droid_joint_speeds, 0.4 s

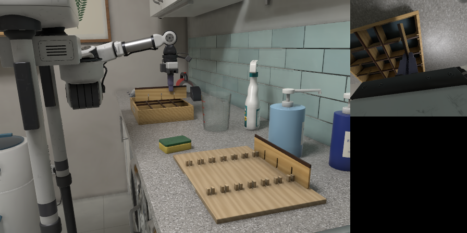R joints -93 104 76 104 72 101 -13, 603 296 1056, -2 0 -100, -1 -100 0, 3. Torso joints 629. Base. Camera 290 -968 1248, 24 94 -24, 97 -26 -3

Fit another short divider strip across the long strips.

[0.03, -0.01, 0.04, -0.16, 0.05, 0.01, 0.14, 1.00, 0.000, 0.000, 0.000, 0.000]
